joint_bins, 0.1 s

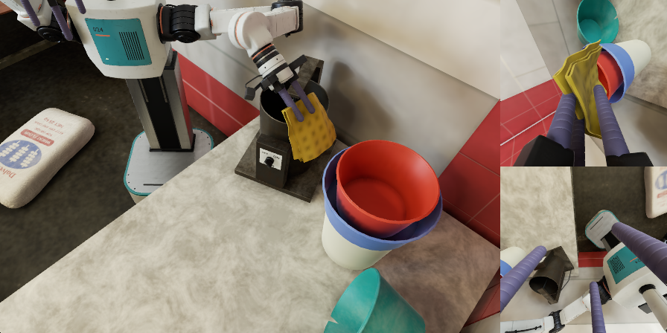R joints 155 14 71 75 99 137 -172, 433 8 725, 0 0 -100, 0 -100 0, 116. L joints 148 80 60 105 -90 -106 3, 614 615 584, 59 56 -58, -42 -40 -81, 31. Torso joints 718. Camera 1235 489 1221, -58 -1 -81, -1 100 0

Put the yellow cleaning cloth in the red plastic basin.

128 128 128 128 128 128 128 255 129 128 129 116 126 135 116 33 128
